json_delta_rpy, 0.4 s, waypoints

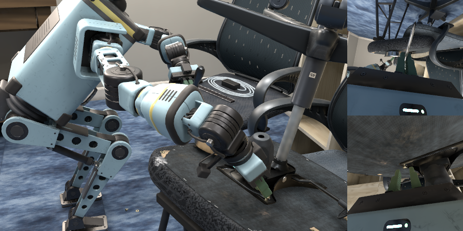R 387 -857 689, 55 0 -83, -6 100 -4, 24. L 423 -278 675, 4 -86 -50, 100 5 0, 4. Camera -22 -1484 1227, 27 86 -44, 96 -29 1

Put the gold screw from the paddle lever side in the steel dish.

{"right": {"position": {"x": 13.8, "y": 0.7, "z": -21.7}}, "left": {"position": {"x": 0.0, "y": 0.0, "z": 0.2}, "rotation": {"roll": -0.2, "pitch": 0.0, "yaw": 0.0}, "grip": 0.00}}
